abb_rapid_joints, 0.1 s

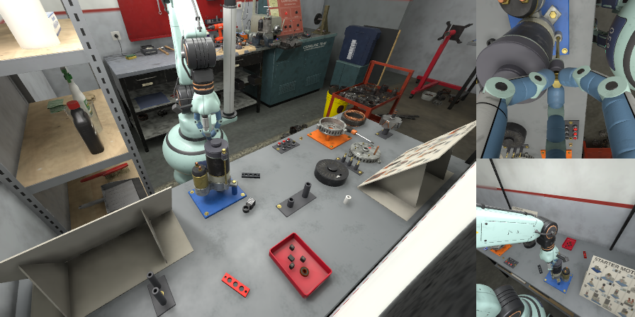R joints 13 -21 135 1 59 -161, 243 -57 258, 3 -1 -100, -84 54 -3, 5, tips 0 -9 146, 10 6 146, -9 6 146. Torso joints 308. Base. Camera 802 -302 658, -64 41 -65, 55 84 -1
MoveAbsJ [13.4,-20.8,135.2,0.9,58.8,-161.0], vmax, fine, tool0;
g_MoveTo 5.4;
Set_thumb [0.0,-9.5,146.4];
Set_index [10.3,5.7,145.8];
Set_middle [-9.2,5.8,146.1];
Set_torso [308.0];
Set_base [0.0,0.0,0.0];

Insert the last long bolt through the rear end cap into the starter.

MoveAbsJ [13.5,-20.8,135.2,0.9,58.7,-161.1], vmax, fine, tool0;
g_MoveTo 0.0;
Set_thumb [0.0,-4.5,143.4];
Set_index [3.3,2.7,141.8];
Set_middle [-2.2,1.8,142.1];
